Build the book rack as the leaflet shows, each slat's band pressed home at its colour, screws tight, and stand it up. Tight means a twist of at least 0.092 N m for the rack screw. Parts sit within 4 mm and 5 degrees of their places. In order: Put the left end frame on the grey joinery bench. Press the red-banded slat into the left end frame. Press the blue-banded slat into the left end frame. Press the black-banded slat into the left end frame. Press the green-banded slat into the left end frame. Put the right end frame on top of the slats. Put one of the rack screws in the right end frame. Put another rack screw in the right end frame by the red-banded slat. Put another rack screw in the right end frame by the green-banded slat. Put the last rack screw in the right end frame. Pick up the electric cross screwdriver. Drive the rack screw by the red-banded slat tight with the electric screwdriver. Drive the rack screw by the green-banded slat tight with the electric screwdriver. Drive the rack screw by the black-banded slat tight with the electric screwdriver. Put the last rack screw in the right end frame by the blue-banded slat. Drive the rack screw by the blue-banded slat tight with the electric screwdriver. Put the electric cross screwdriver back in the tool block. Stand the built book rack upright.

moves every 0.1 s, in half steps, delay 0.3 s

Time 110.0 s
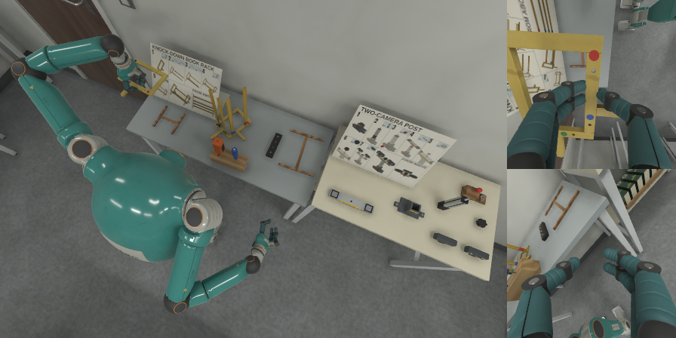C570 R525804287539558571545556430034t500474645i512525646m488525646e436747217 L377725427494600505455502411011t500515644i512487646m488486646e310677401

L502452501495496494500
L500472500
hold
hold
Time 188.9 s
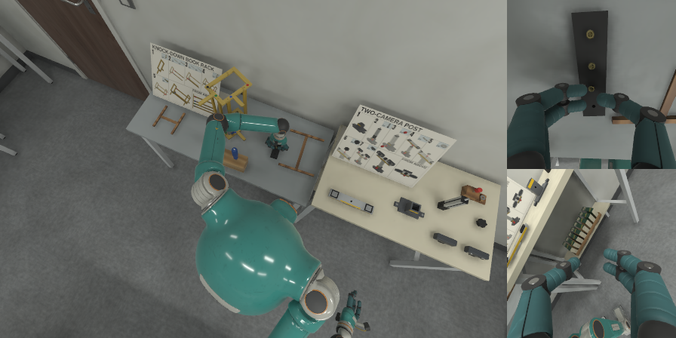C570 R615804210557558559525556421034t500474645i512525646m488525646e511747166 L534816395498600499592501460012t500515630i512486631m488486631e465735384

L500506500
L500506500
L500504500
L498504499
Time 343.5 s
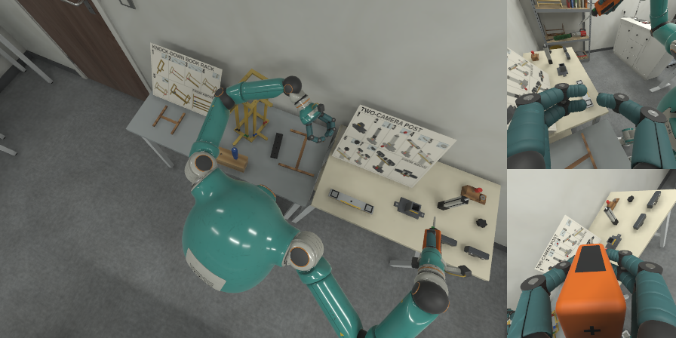C570 R643702265556559559526555421035t500474645i512526646m488526646e585724188 L572714359561542433426500433012t500515629i512486630m488486630e472725409

R497500508 L493502503
R492502526499496502500 L472496505
R487502547496490502500 L448490508
R481502562496488502500 L427482511
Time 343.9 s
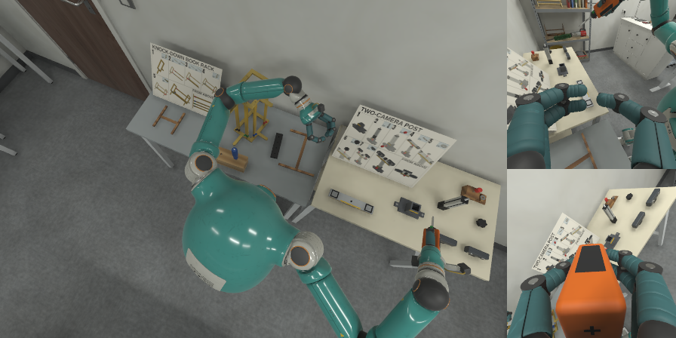C570 R643702265556559559526555421035t500474645i512526646m488526646e585723187 L572714359561542432426499433012t500515629i512486630m488486630e473725409

R481502574496486502500e537470523 L416480513
R483500581494484501500e545464531 L417480511
R486502580497484501500e540468530 L426482509
R489520565507488505500 L441486508
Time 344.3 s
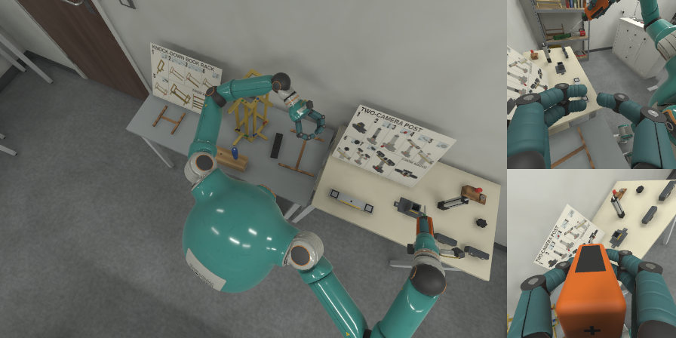C570 R639703277550561561531553421035t500474645i512526646m488526646e588719189 L560710361561542433426500433012t500515629i512486630m488486630e463725411

R492532548513490506500 L461492504
R495530533512492504500 L482496502
R497520522509492501500
R499510512506496502500
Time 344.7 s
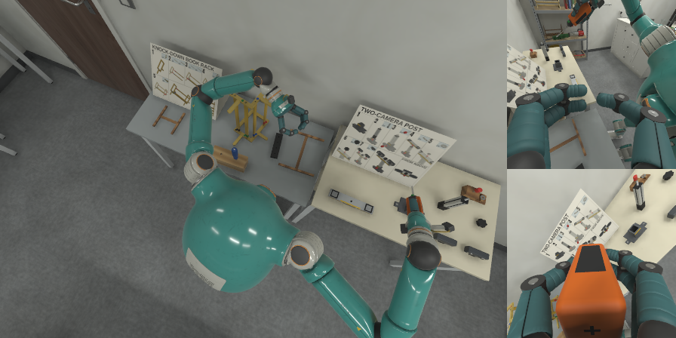C570 R636706293542561567538555426035t500474645i512526646m488526646e596713195 L545707363561542433426499433012t500515629i512486630m488486630e449724411

L500500500
hold
hold
hold
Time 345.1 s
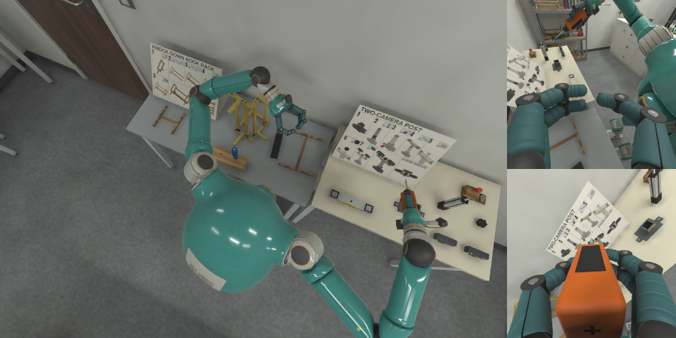C570 R636710297538557572540560431035t500474645i512526646m488526646e595714194 L544707363561542432426499433012t500515629i512486630m488486630e447724411

B499503500
B498506500
B496510500
B495514500
B493518500
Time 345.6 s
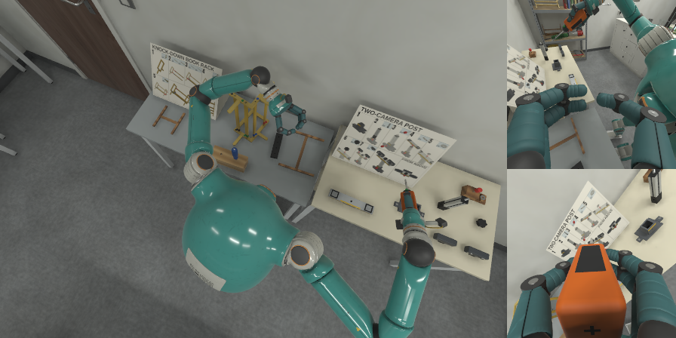C570 R635710297538557572540560431035t500474645i512526646m488526646e594714194 L543706363561542432426499433012t500515629i512486630m488486630e447724411

B492521500
B491524500
B490526500
B488529500
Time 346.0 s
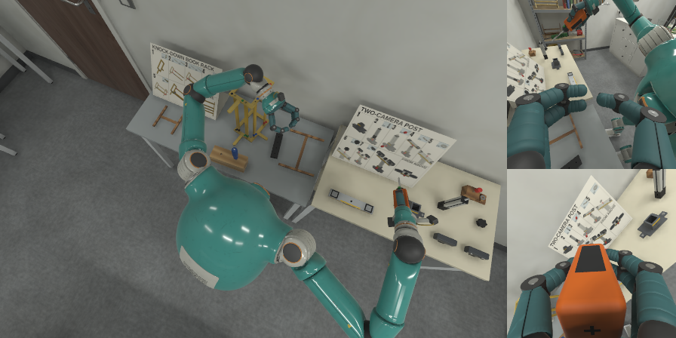C570 R628710300538557572540560431035t500474645i512526646m488526646e588714196 L536706365561542432426499433012t500515629i512486630m488486630e441724413

B488532501
B487534501
B487535500
B486536500
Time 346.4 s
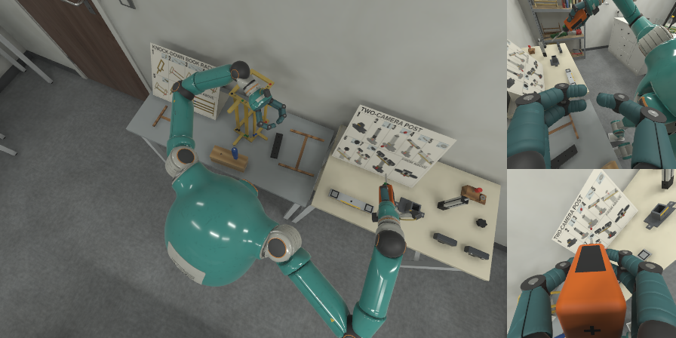C570 R616710303538557572540560431035t500474645i512526646m488526646e576714199 L524707369561542432426499433012t500515629i512486630m488486630e429724417

B486537500
B485537500
B485538500
B486537500
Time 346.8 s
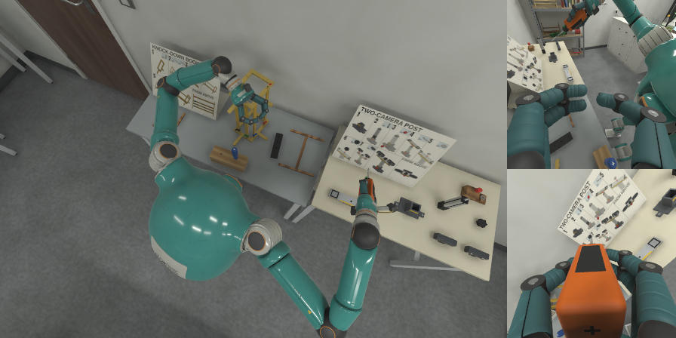C570 R599710309538557572540560431035t500474645i512526646m488526646e561714204 L507707374561542432426499433012t500515629i512486630m488486630e413724422

R500498500 B486537500
B486536500
B487534500
B488532500
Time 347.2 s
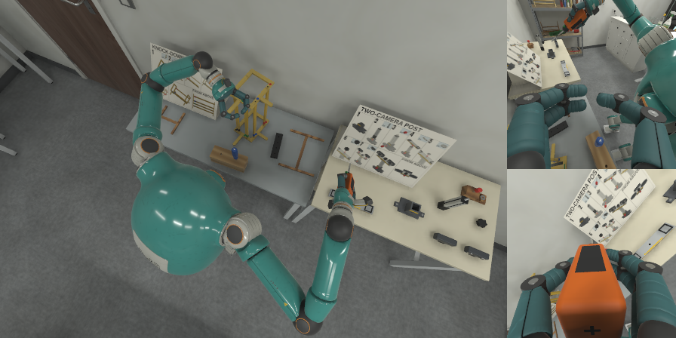C570 R582710314538557572540560431035t500474645i512526646m488526646e543714210 L490706379561542432426499433012t500515629i512486630m488486630e395724427

B489530500
B489528500
B490525500
B492521500
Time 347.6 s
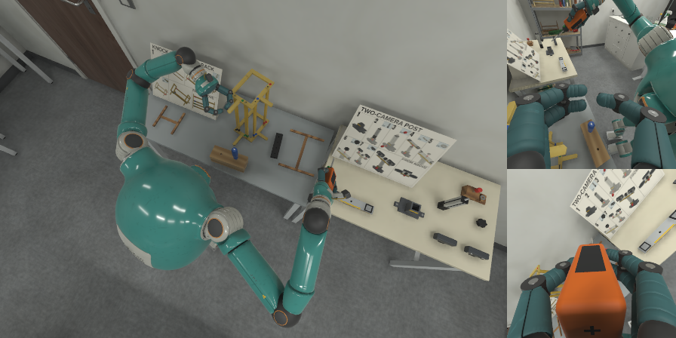C570 R567710319538557572540560431035t500474645i512526646m488526646e528714214 L475706384561542432426499433012t500515629i512486630m488486630e380724432

B493517500
B494514500
B496511500
B497508500
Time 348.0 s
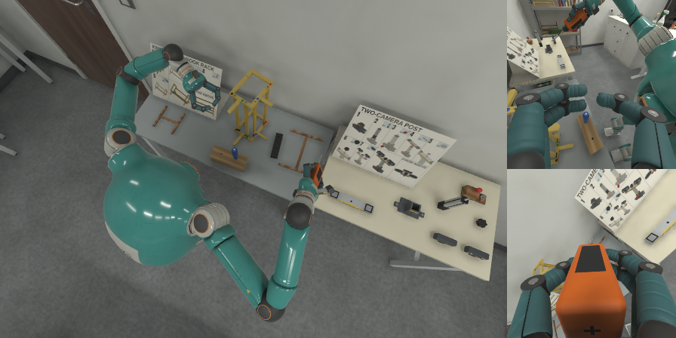C570 R556709322538557572541560431035t500474645i512526646m488526646e516714218 L463706387561541432426499433012t500515629i512486630m488486630e368724435

hold
hold
hold
hold
